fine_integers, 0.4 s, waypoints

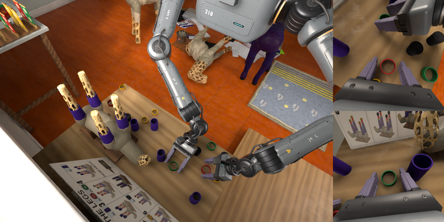R 565 135 21, 79 0 -61, 0 -100 0, 60. L 487 260 20, 20 -55 -81, -94 -35 0, 60. Base. Camera 810 251 838, -46 -32 -83, -62 79 3
56515,13530,2150,28202,60,13801,6002,48664,25988,1951,22156,-15362,7125,5999,0,0,0

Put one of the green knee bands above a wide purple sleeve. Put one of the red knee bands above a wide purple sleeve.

56590,13565,1988,28301,45,13763,3902,48721,26005,1964,22174,-15365,7133,3899,2,1,-3
